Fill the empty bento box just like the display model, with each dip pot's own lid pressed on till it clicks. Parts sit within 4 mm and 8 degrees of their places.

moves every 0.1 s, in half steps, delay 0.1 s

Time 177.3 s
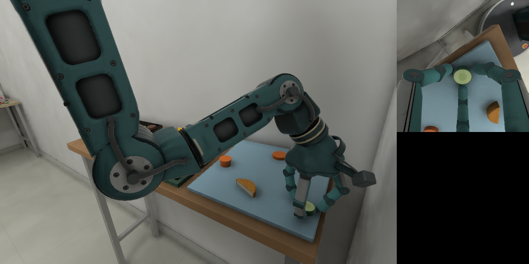C522 R549579336500600500402500520041t500471652i525514652m475515652e472533315

Rt500503499i496498499m504498499
Rt500504500i497498500m503499500
Rt500504501
Rt500501501i497498501m503498501
Rt500502499i498499499m502499499
Rt500503498i497498498m503498498
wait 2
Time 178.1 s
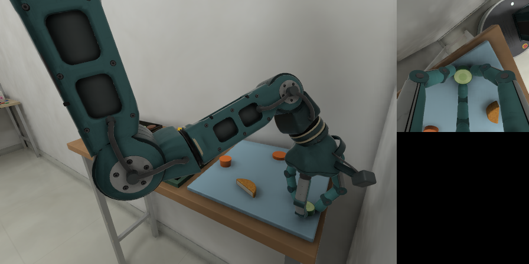C522 R549579336500600500402500520030t500477652i520512652m479512652e472533315

Rt500502499
hold
R500494500
R500470500
R501446502
R498444504
R492454512501502502500
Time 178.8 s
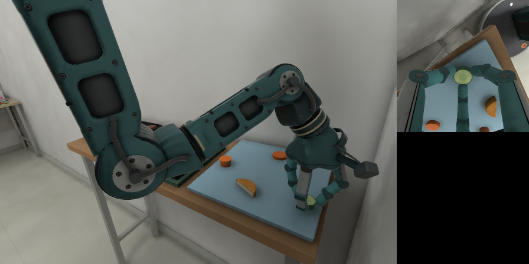C522 R549573336500600500402500520030t500477652i520512652m479512652e473533316

R476464531503502500500
R460470552504502499500
R442478573506504500500
R432482590508504501500
R425488598508504501500
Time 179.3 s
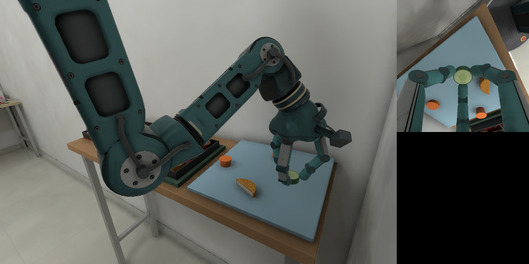C522 R542564346501600503403500522030t500477652i520512652m479512652e473533317

R424492599508506501500
R424494599510506502500
R424494599511506501500
R425496600511504501500
R424498599508504501500
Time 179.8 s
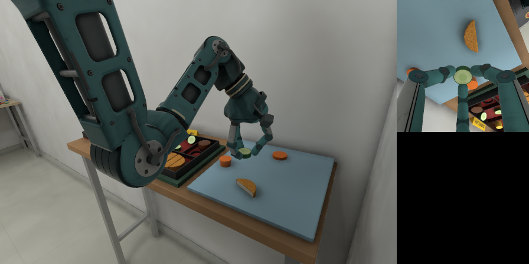C522 R522562371501599510404499527030t500477652i520512652m479512652e471533321

R424502599508504501500
R422502600510506502500
R422504600510506502500
R424504599510504502500
R424508599510504502500
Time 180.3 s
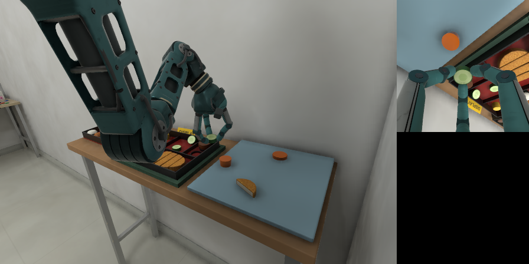C522 R502562397502598518405496531030t500477652i520512652m479512652e470531334

R425510598508504501500
R425512598510504499500
R427514596510504499500
R437516583508504501500
R449518564507504502500
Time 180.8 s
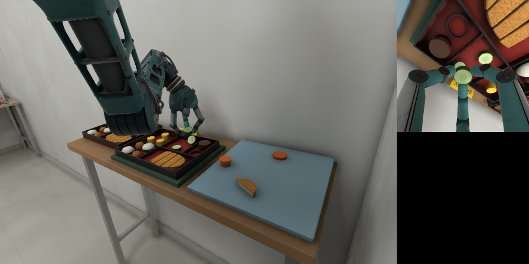C522 R483565423504597525406494535030t500477652i520512652m479512652e464525351

R468524540
R484530521
R495540507503500500500
R498548501
R500544497
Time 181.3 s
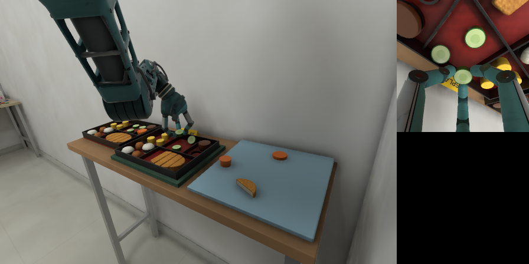C522 R475572433504596528407493536030t500477652i520512652m479512652e461521358

R500530500
R502514499
hold
R502500499
hold
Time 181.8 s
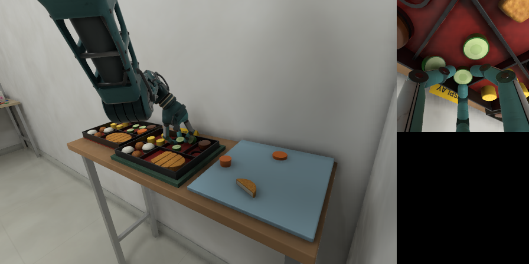C522 R475579433503596529407492536030t500477652i520512652m479512652e461521357

hold
hold
Rt500501500i499499500m501499500
Rt500501500i499500500m501500500
Rt500499500i501500500m499500500
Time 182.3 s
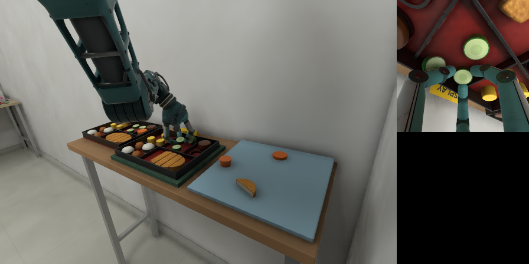C522 R475579433503596529407492536031t500477652i521512652m479512652e461521357

R500500500t500498500i502501500m499501500
Rt500497500m498501500
Rt500498500
hold
Rt500499500m501500500
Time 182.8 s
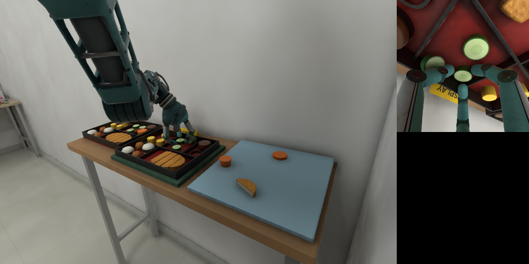C522 R475579433503596529407492536036t500474652i522513652m477513652e461521357

R500484500
R500456500
R502442499i501501500m499500500
R503448495t500499500
R514460480
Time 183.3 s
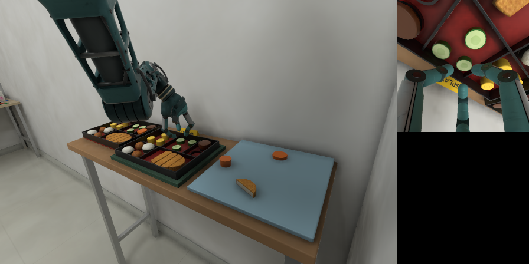C522 R475570433503596529407492536036t500473652i523513652m477513652e461521357

R526468460497500500500
R542476435496502501500
R555482416494502500500i501500500m499500500
R563490404494504500500
R565494400492504499500
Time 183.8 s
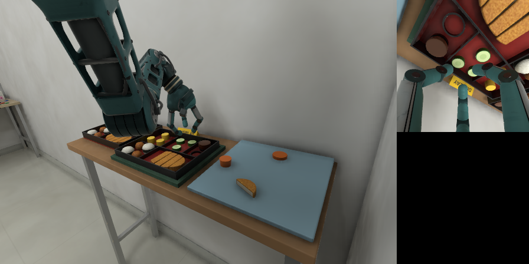C522 R487563416504596526408493538038t500472652i524514652m476514652e466527345

R565496400490506498500
R565498403489506499500
R563502402489508499500
R563504402487508500500
R563506402486508502500
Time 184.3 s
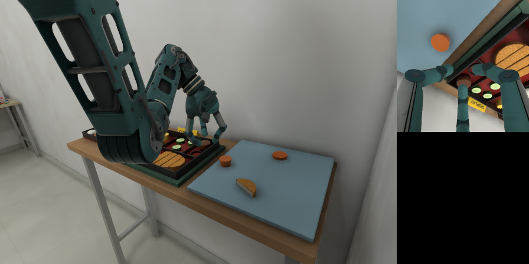C522 R502563392505598518410497543039t500472652i524514652m476514652e469531332

R565508403486510502500
R565512403486510502500
R565514403485510504500
R560518413485510504500
R550520426488510505500
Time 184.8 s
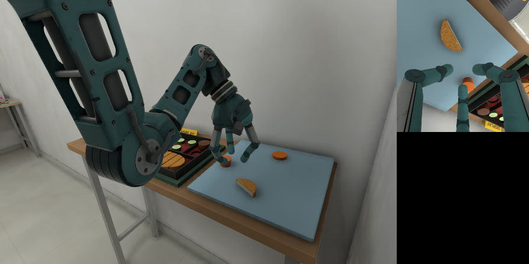C522 R520566364502600505414499551039t500472652i524514652m476514652e470533320

R534522447490508503500
R519522470
R508520488
hold
hold
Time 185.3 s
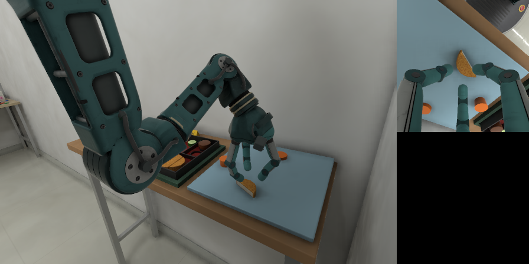C522 R525571356500600500416500554039t500472652i524514652m476514652e469533318

hold
hold
R501518502500498500500
R501536502500496500500
R500538500
R500524500
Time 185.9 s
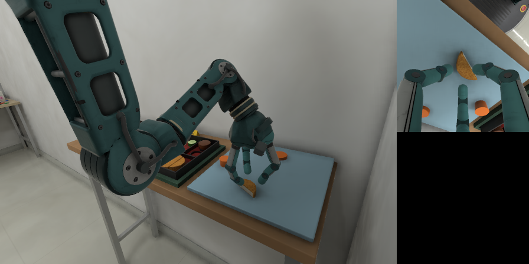C522 R525574357500600500415500553039t500472652i524514652m476514652e469533317

R500512500
hold
hold
hold
Rt500505500i496498500m504498500
hold
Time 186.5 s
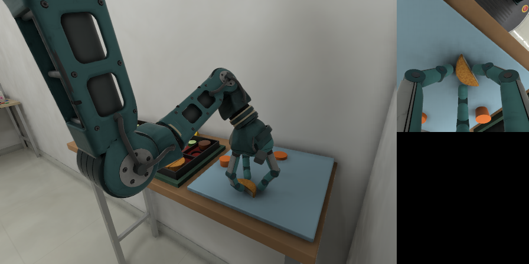C522 R525578357500600500415500552037t500473652i523514652m477513652e468533316

Rt500505500m504498500
Rt500505500i496498500m504498500
Rt500501500i499500500m501500500
Rt500503498i495497498m504498498
Rt500503498i494497497m505497497
Rt500505498i493496497m506497498
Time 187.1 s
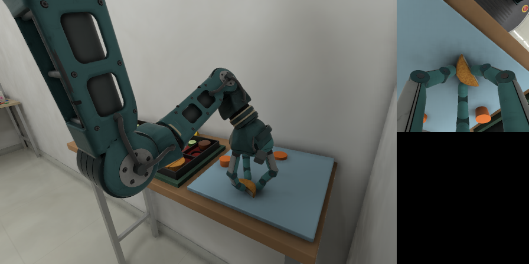C522 R525578357500600500415500553029t500478652i521512653m480511652e468533316

hold
hold
R500470500
R498444501
R495440504498496501500
